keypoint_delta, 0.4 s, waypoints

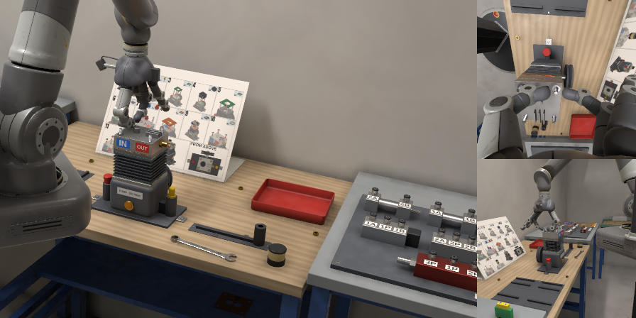R -211 597 1593, 0 100 0, 34 -1 94, 19, tips 0 -23 158, 30 122 159, 0 20 160, -30 124 158. Base. Camera 1596, 4 39 92, 100 -9 0

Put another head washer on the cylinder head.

R501489500492501479508501522t500488501i500503497m500512500r500502498
